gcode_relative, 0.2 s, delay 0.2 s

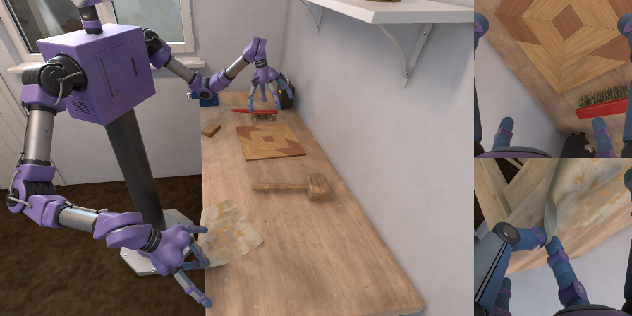R 681 -441 39, 61 33 -72, 62 37 69, 0, tips 0 -18 179, 116 0 177, 0 -2 178, -116 0 177. L 646 379 189, 36 -10 -93, -78 -59 -23, 195, tips 0 110 179, 110 0 179, 0 -110 179, -110 0 179. Camera 906 -767 754, -28 73 -63, 93 37 1

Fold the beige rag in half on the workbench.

T1 G91 G1 X11.4 Y12.3 Z17.2 A-5.0 B4.2 C3.2 S0.0
